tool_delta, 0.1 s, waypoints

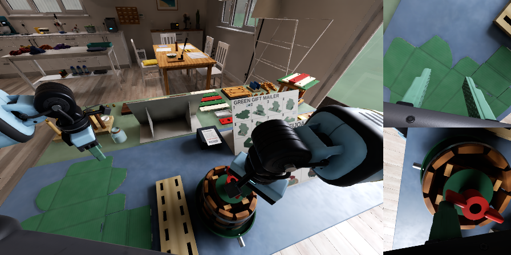R 149 382 146, 0 100 1, -71 -1 70, 0. L -329 368 277, 1 100 1, 63 0 -78, 50. Base. Camera 589, 0 67 74, 100 0 0

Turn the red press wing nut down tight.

R532528501501501482501 L500500500500500500500 B500500500
